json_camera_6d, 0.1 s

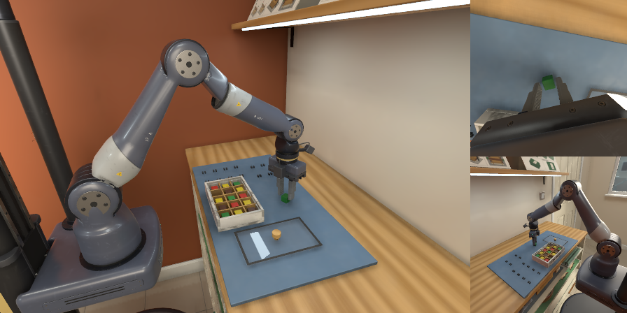R 164 120 840, 6 91 42, 67 28 -69, 31. Base. Camera 509, -5 -91 -42
{"arm": {"position": [0.164, 0.120, 0.840], "rotation": [0.741, -0.320, 0.590, 0.669, 0.278, -0.690], "gripper": 0.031}, "base": [0.000, 0.000, 0.000]}

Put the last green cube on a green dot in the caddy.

{"arm": {"position": [0.164, 0.120, 0.840], "rotation": [0.741, -0.320, 0.590, 0.669, 0.278, -0.690], "gripper": 0.019}, "base": [0.000, 0.000, -0.001]}
